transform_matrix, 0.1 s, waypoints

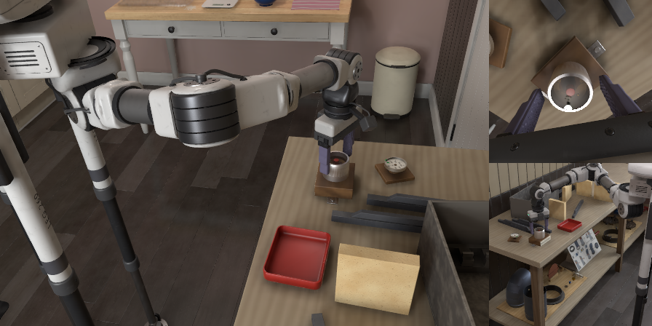R 735 39 873, 0 -1 -100, -66 -75 1, 78. Base. Camera 609 -795 1489, -8 80 -59, 100 5 -7
matrix: 0.754 -0.657 -0.001 0.735 -0.657 -0.754 -0.013 0.039 0.008 0.011 -1.000 0.873; gripper: 0.078
base: 0.000 0.000 0.000

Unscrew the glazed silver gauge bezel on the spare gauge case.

matrix: 0.762 -0.648 -0.002 0.735 -0.648 -0.762 -0.013 0.039 0.007 0.011 -1.000 0.865
